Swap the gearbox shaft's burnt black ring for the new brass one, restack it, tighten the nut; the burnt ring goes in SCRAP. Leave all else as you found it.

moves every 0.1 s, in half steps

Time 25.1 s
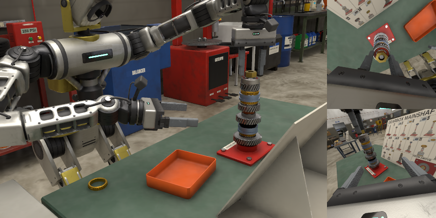C519 R515572444598515516516500401110e395564407 L560553471499600500400499507043e537512537

L501500502499606498500e501502502
L500500500500606500500
L499500498500606500500
L500500500498604501500
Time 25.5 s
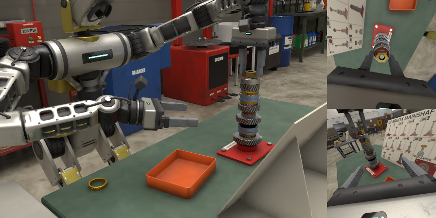C519 R515572444598515516516500401110e395564407 L560553471500600500436500577043e537513537

L501500502498604501500
L500500500499606498500
L499500498499606498500
L500500500500604500500e501502497
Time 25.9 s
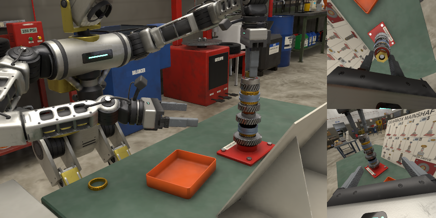C519 R515572444598515516516500401110e395564407 L561553471500600499511501599043e538515537

L501502502500604500500
L500500500500582500500
L500500500500538500500
hold
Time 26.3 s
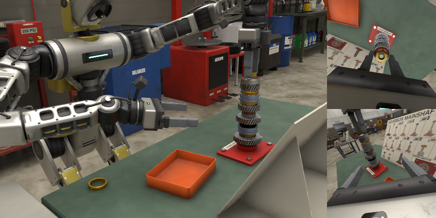C519 R515572444598515516516500401110e395564407 L561553471499600500555501583043e538516537

hold
L500500500500500500479
hold
hold
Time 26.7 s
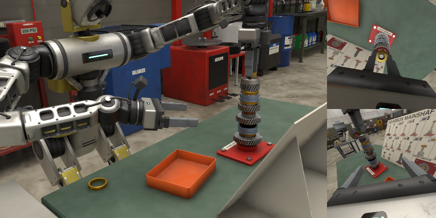C519 R515572444598515516516500401110e395564407 L561553471499600500555501583029e538516537

hold
L500500500500492500500
L500500500500456500500
L500500500500416500490
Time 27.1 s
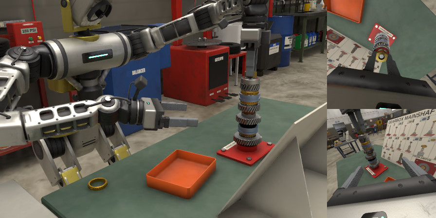C519 R515572444598515516516500401110e395564407 L561553471499600500534501594029e538516537

L499500498500398500500
L499500498501396502500e495488498
L499500498501396502500
L499500498503394501500
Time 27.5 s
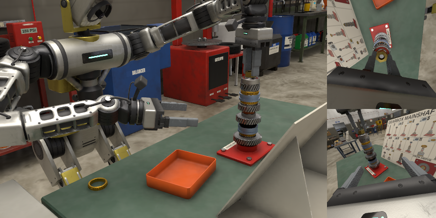C519 R515572444598515516516500401110e395564407 L561553471500600499457500590029e538514538

L499500498501394502500
L499500498501394502500
L499500498501396502500
L501500497501396502500
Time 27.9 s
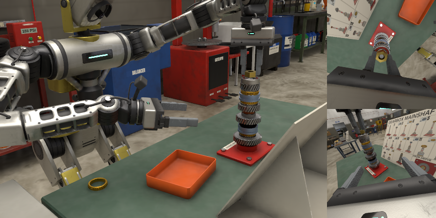C519 R515572444598515516516500401110e395564407 L560553471500600499405500531029e537513538

L501500497501394502500e494488496
L501500497501394502500
L501500497501394502500
L501500497499394503500
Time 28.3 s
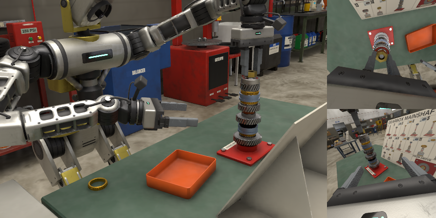C519 R515572444598515516516500401110e395564407 L560553471500600500412500453029e536510538

L501500497499394503500
L501500497499396503500
L501500497499396503500e492486497
L503500496499394503500
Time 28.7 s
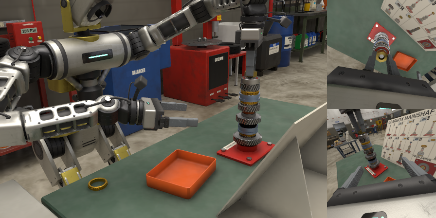C519 R515572444598515516516500401110e395564407 L560553471500600500472500404029e535508538

L503500496499394503500
L501500497499394503500
L502500499500394500500
L502500499500394500500
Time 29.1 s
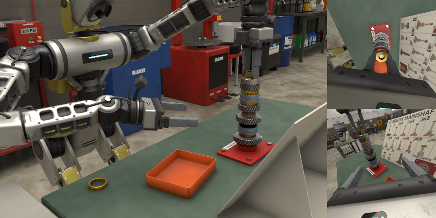C519 R515572444598515516516500401110e395564407 L560553471500600500550500414029e534506537

L502500499501394502500
L502500499501394502500
L502500499501396502500e489484496
L502500499501402502500
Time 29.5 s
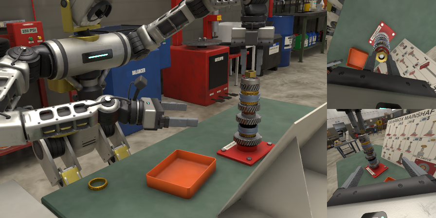C519 R515572444598515516516500401110e395564407 L560553471500600500597500475029e532503537

L502500499501440502500
L502500499501480502500
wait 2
L500500500500500500500
hold
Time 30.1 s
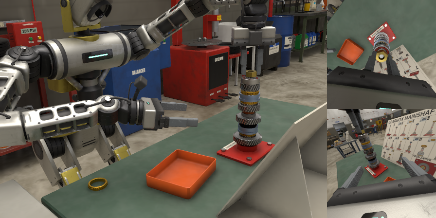C519 R515572444598515516516500401110e395564407 L560553471500600500600500494029e531502537

hold
hold
L500500500500502500514
hold
L500500500500500500500
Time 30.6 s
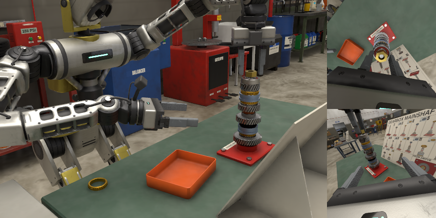C519 R515572444598515516516500401110e395564407 L560553471500600500600500493043e531502537

hold
L500500500500516500500
L500500500500558500500
L500500500500592500500
